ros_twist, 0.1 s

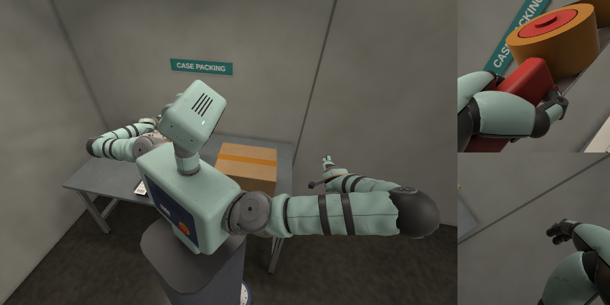R 465 -271 514, 42 1 -91, 79 50 37, 81, tips 13 -31 89, 18 110 89, 3 110 91. L 322 683 428, 41 35 -84, -78 -34 -53, 0, tips 46 -43 86, 17 -36 73, 5 -29 67. Base. Camera -269 -385 1157, 57 51 -64, 67 -75 0

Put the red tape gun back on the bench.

right_twist: {linear: {x: 0.000, y: 0.000, z: 0.000}, angular: {x: -0.01, y: -0.03, z: 0.01}}
right_gripper: {position: 0.081}
right_thumb: {thumb_x: 0.000, thumb_y: 0.000, thumb_z: 0.000}
right_index: {index_x: 0.000, index_y: 0.000, index_z: 0.000}
right_middle: {middle_x: 0.000, middle_y: 0.000, middle_z: 0.000}
left_twist: {linear: {x: 0.000, y: 0.074, z: -0.025}, angular: {x: -0.48, y: 0.01, z: 0.47}}
left_gripper: {position: 0.000}
left_thumb: {thumb_x: 0.000, thumb_y: 0.000, thumb_z: 0.000}
left_index: {index_x: 0.000, index_y: 0.000, index_z: 0.000}
left_middle: {middle_x: 0.000, middle_y: 0.000, middle_z: 0.000}
cmd_vel: {linear: {x: 0.000, y: 0.000}, angular: {z: 0.00}}
